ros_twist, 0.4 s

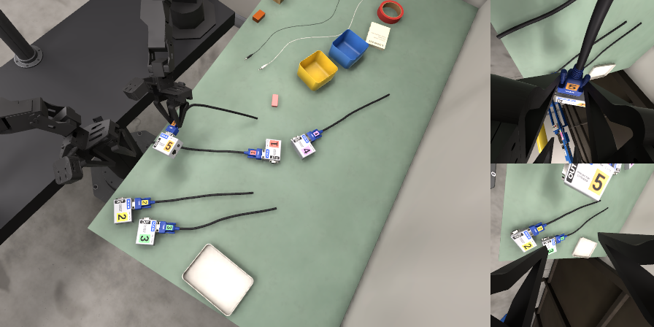R 377 -75 245, 52 23 -82, 54 66 52, 66. L 376 93 176, 48 -42 -77, 86 6 51, 30. Camera 732 -132 992, -16 30 -94, 78 62 7

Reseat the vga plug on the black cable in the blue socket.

right_twist: {linear: {x: -0.131, y: 0.143, z: 0.064}, angular: {x: 0.01, y: -0.16, z: 0.50}}
right_gripper: {position: 0.066}
left_twist: {linear: {x: -0.031, y: 0.093, z: 0.124}, angular: {x: 0.57, y: -0.78, z: -0.78}}
left_gripper: {position: 0.020}
